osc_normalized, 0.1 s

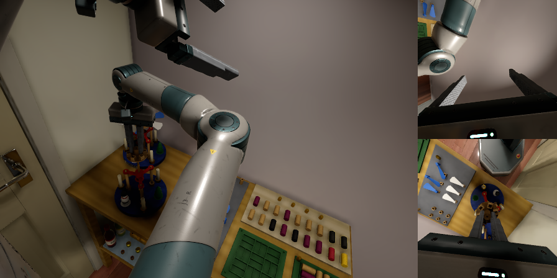R 510 236 1068, -1 0 -100, -57 82 0, 20. L 518 -38 1504, 87 -20 -44, 46 65 61, 128. Base. Camera 163 -259 1610, 66 40 -63, 60 -79 12

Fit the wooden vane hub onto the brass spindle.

[-0.001, 0.000, -0.016, 0.000, 0.000, 0.000, 0.99, 0.000, 0.000, 0.000, 0.000, 0.000, 0.000, -1.00, 0.000, 0.000, 0.000]
